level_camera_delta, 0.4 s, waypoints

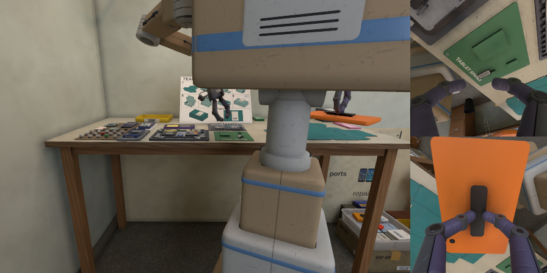R 489 91 754, 0 100 0, -80 0 -60, 10, tips 0 -13 144, 0 14 145. L 86 152 871, 36 93 -10, 49 -10 87, 37, tips 0 27 130, 0 -26 131. Base. Camera 1029, 0 25 97, 100 -1 0

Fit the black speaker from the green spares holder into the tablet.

R500500500500501500490t500536475i500451458 L540510490490466491499t500500500i500500500 B500499500
